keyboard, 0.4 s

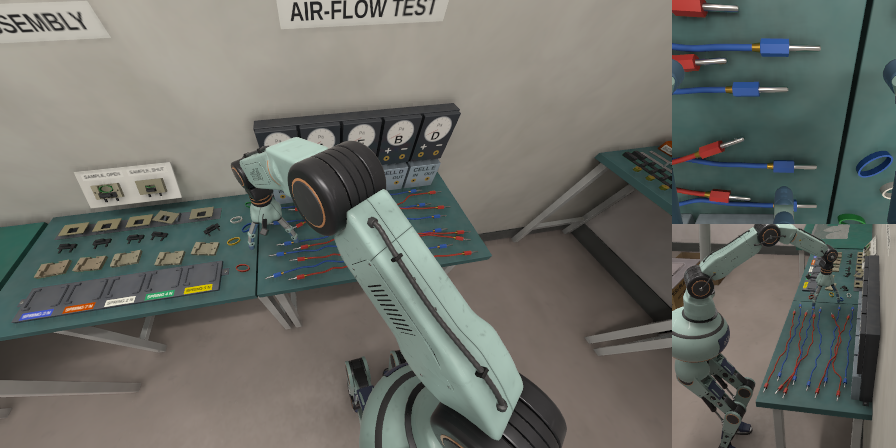R -208 627 418, 2 100 -9, -94 4 33, 142, tips 0 -82 147, 71 41 147, -71 41 147. Base. Head -10 54. Camera 693, 0 81 59, 100 0 0

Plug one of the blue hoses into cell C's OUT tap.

> d3 f7 w4 k1 e1
